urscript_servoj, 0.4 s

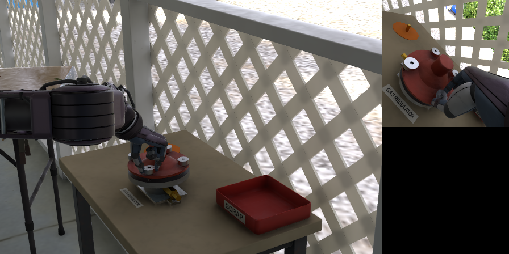R joints 117 74 -129 126 51 -61 75, 454 -285 84, 0 0 -100, 98 -18 0, 7, tips 22 27 103, 12 55 105, 5 37 53, -8 35 47, -19 35 43. Torso joints 628. Base. Camera -299 -1114 613, 68 64 -36, 67 -74 -3
servoj([2.0350, 1.2836, -2.2517, 2.2033, 0.8910, -1.0639, 1.3109])
rq_move(234)
set_thumb([0.022, 0.027, 0.103])
set_index([0.012, 0.055, 0.105])
set_middle([0.005, 0.037, 0.053])
set_ring([-0.008, 0.035, 0.047])
set_little([-0.019, 0.035, 0.043])
set_torso([0.628])
set_base([0.000, 0.000, 0.0000])

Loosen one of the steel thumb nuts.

servoj([1.9565, 1.3135, -2.1546, 2.1882, 0.9286, -0.9980, 1.1401])
rq_move(255)
set_thumb([0.014, 0.064, 0.080])
set_index([0.021, 0.013, 0.077])
set_middle([0.005, 0.038, 0.053])
set_ring([-0.008, 0.036, 0.047])
set_little([-0.018, 0.036, 0.043])
set_base([0.000, 0.000, 0.0006])
